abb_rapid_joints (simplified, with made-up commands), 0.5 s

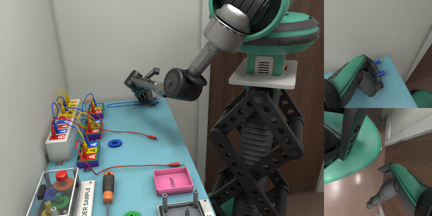R joints -3 21 -68 34 20 -20 51, -21 -270 450, -68 -6 -73, 73 -6 -68, 96, tips 15 -12 123, 21 106 124, 4 106 125, -13 107 122, -28 104 102. L joints 32 4 -39 60 62 -58 -26, 452 -83 796, -35 -28 -89, -62 79 0, 0, tips 18 -34 106, 19 -55 107, 6 -43 71, -10 -40 63, -21 -39 57. Torso joints 349. Base. Camera -103 953 1319, 40 -81 -42, -90 -43 -3
T_ROB_R: MoveAbsJ [-3.2,21.3,-68.4,34.0,20.2,-19.8,50.8], v10, fine, tool0;
T_ROB_R: g_MoveTo 96.0;
T_ROB_R: Set_thumb [15.0,-12.1,123.1];
T_ROB_R: Set_index [21.1,105.7,124.2];
T_ROB_R: Set_middle [4.0,106.4,125.3];
T_ROB_R: Set_ring [-12.5,106.7,121.6];
T_ROB_R: Set_little [-28.2,104.4,102.2];
T_ROB_L: MoveAbsJ [32.1,3.6,-39.4,60.0,61.5,-58.2,-25.6], v10, fine, tool0;
T_ROB_L: g_MoveTo 0.3;
T_ROB_L: Set_thumb [18.3,-34.0,105.7];
T_ROB_L: Set_index [18.8,-55.2,107.2];
T_ROB_L: Set_middle [6.4,-43.3,71.5];
T_ROB_L: Set_ring [-9.7,-39.9,63.2];
T_ROB_L: Set_little [-21.3,-39.3,56.8];
Set_torso [349.4];
Set_base [0.0,0.0,0.0];

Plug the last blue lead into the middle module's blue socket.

T_ROB_R: MoveAbsJ [-3.2,21.3,-68.4,34.1,20.1,-19.9,50.9], v10, fine, tool0;
T_ROB_R: Set_thumb [14.9,-12.0,123.1];
T_ROB_R: Set_index [21.1,105.6,124.3];
T_ROB_R: Set_middle [3.9,106.3,125.3];
T_ROB_R: Set_ring [-12.6,106.7,121.6];
T_ROB_L: MoveAbsJ [31.1,8.0,-41.4,73.2,53.8,-61.0,-14.7], v150, fine, tool0;
T_ROB_L: g_MoveTo 0.0;
T_ROB_L: Set_thumb [18.3,-34.3,104.7];
T_ROB_L: Set_index [19.7,-52.4,105.5];
T_ROB_L: Set_middle [6.5,-43.4,65.7];
T_ROB_L: Set_ring [-9.6,-39.8,58.4];
T_ROB_L: Set_little [-20.7,-39.3,53.4];
Set_base [0.1,-0.2,0.0];
